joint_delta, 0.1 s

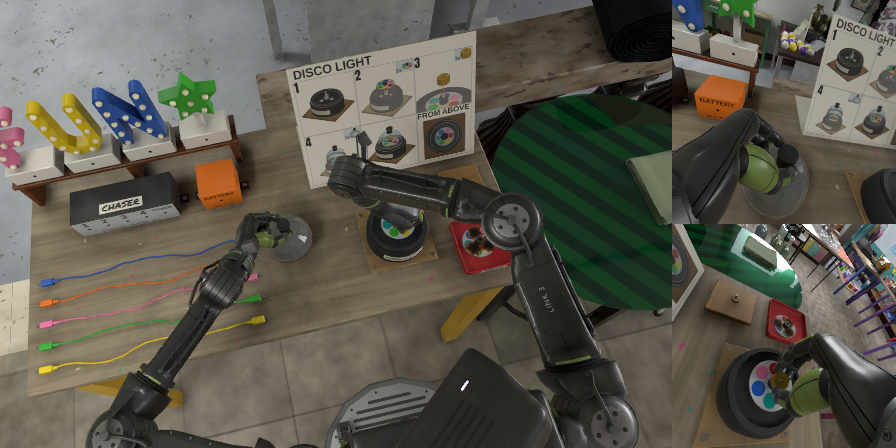R joints 104 -2 -111 60 104 -115 166, 504 -56 96, 1 0 -100, -33 -94 0, 15, tips 14 32 124, 24 63 125, 6 62 125, -10 43 56, -22 42 51. L joints 63 67 -71 112 55 -31 92, 543 192 94, 22 -76 -61, -96 -28 0, 10, tips 15 -29 124, 15 -63 126, 6 -45 63, -10 -43 56, -22 -42 51. Torso joints 373. Base. Camera 81 135 1084, 41 -5 -91, -21 -98 -4

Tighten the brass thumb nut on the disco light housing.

R500503502504499503496485t502508498i499496499m500496498r500500500l500500500 L500500500500501500499490t501489497i502511497m500500500r500500500l500500500 B500500500
